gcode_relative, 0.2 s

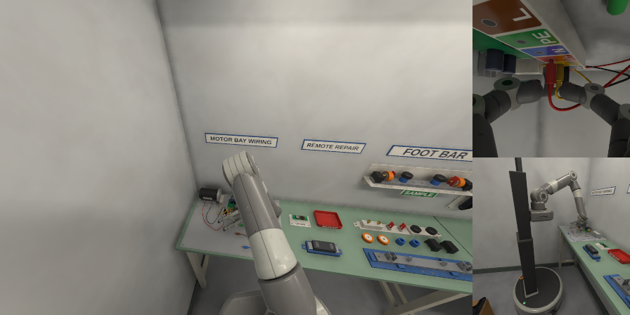R 615 91 903, 53 64 -56, -77 64 1, 17, tips 0 -21 158, 30 121 160, 0 19 160, -30 120 160. Base. Camera 27 146 1741, 80 -10 -60, -12 -99 0

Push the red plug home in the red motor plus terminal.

G91 G1 X0.0 Y-0.5 Z0.0 A0.0 B0.0 C0.0 S9.8
M100 (thumb) 0.0 4.1 -0.1
M100 (index) 0.0 1.2 -1.0
M100 (middle) 0.0 -5.3 -0.6
M100 (ring) 0.0 1.2 -0.9
